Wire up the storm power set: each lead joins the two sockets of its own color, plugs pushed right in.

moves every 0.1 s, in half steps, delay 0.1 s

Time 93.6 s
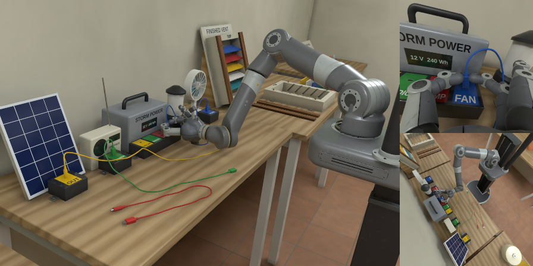C522 R477641627416507554552487584010t500482657i530608670m500515660r470594676e577550615

hold
hold
R500512500t500521487i500501499m500464474r500503499
R500504500t500512494i500507495m500479487r500512494
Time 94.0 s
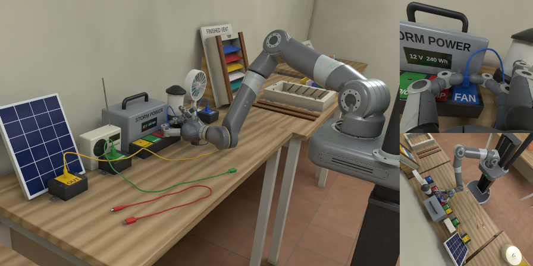C522 R477641628416507554553488584010t500482657i530608670m500515660r470594676e578550616

Rt500500499i500512491m500498497r500522488
R500500500501498502500t500495501i500513489m500506500r500521487
R504486498494496510500t500495501i500511491m500507500r500512492
R508472498488494516500t500495501i500505496m500506500r500513489
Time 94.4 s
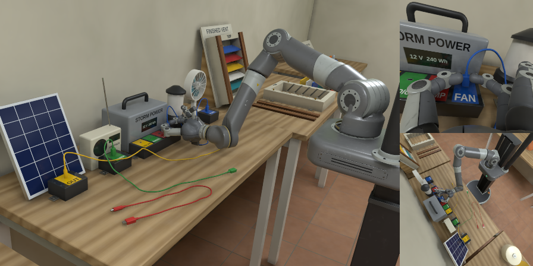C522 R477641628416508553552488584014t500480657i530618663m500517660r470612667e578550616

R507478501490496512500t500497501i500505496m500503500r500509493e514488506
R503492501496498505500t500499500i500504496m500501500r500507495e502496499
Ri500502498m500499500
Rt500506500m500496500
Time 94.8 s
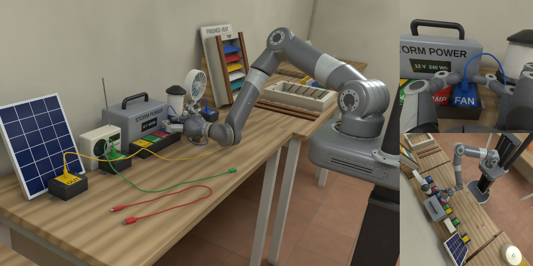C522 R478637627414505550550498586023t500476658i530623659m500522660r470625657e581548617

Rm500495500
Rt500505500m500495500
Rt500503500m500495500
Rt500503500m500495500
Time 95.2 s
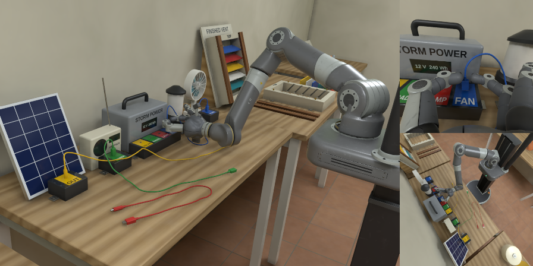C522 R478637627414505550550497586013t500481658i530622660m500517660r470624657e581548617

Rm500495500
Rt500503500m500495500
Rt500504500m500495500
Rt500504500m500495500
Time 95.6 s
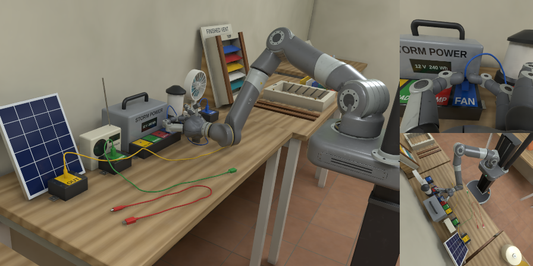C522 R478637627414505550550497586005t500484658i530622660m500512660r470624657e581548617

Rt500504500m500496500
Rt500504500m500497500
Rt500503497m500494496
R500502500t500512491i500499500m500479485r500497503
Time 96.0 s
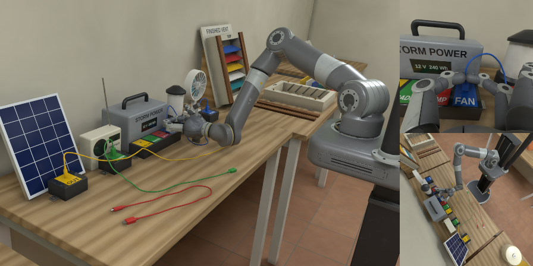C522 R478637627414505550550497586000t500487659i530622660m500509661r470624657e581548617

R501508502t500520484i500496503m500468473r500493506
R502516504t500523482i500493506m500465469r500491508
R505520504t500524482i500494505m500464468r500492507
R505522502i500495503r500492506
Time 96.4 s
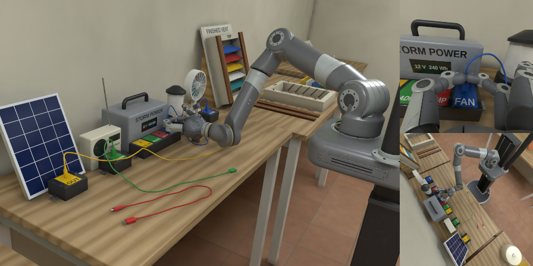C522 R478637628414503550550497587000t500488657i530614666m500508660r470618663e581550618

R505526502t500522484i500496503m500466471r500493505
R504528500t500520485m500468474
R504528500t500518487m500470477r500496503
Rt500517489i500503498m500473480
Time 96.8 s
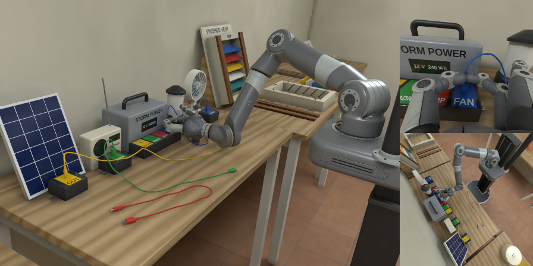C522 R478637628413503550550497587000t500488658i530608670m500508660r470610669e581550618

Rt500514491i500503498m500476484r500499500
Rt500512492i500504497m500479486r500504497
R503526501t500511493m500481488r500505496
R503514501t500506495i500505496m500488491r500510493
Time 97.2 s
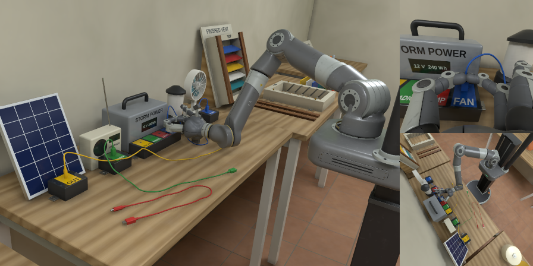C522 R478637628413503550550497587000t500488658i530611668m500508660r470607671e581550618

R500502500t500497499i500509492m500502497r500508494
R500500500t500490500i500509493m500512500r500514489
R500500500502500499500t500489500m500514500r500509492
R500498500507500496500i500507495r500508493
